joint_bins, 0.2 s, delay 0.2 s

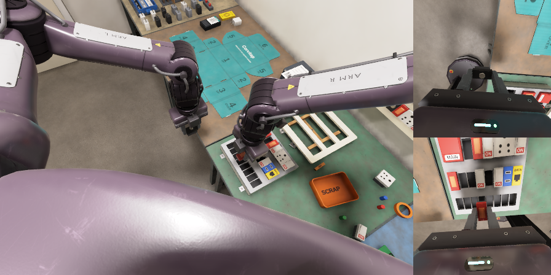R joints 101 7 -128 102 -52 3 47, 395 -23 104, 0 -1 -100, -71 -71 1, 21. L joints 89 41 -114 105 -66 -7 17, 433 177 109, 0 0 -100, 71 -71 0, 44. Torso joints 841. Base. Camera 117 20 712, 44 14 -89, 30 -95 0

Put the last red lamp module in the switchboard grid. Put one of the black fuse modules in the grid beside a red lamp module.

127 129 127 128 129 127 128 0 128 128 128 128 128 128 128 78 128 128 128 128
